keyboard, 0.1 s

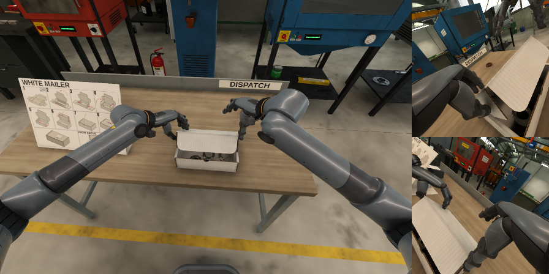R 99 448 443, -25 96 11, -33 -19 93, 96, tips 17 -12 122, 29 103 125, 6 107 124, -18 107 121. L -102 532 473, 36 93 4, -57 25 -78, 39, tips 17 -19 124, 26 -75 125, 6 -75 125, -15 -75 121. Base. Head 0 50. Camera 1464, 0 77 64, 100 0 0

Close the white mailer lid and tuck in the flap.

R> a10 s1 k1 e2 l2 L> x2
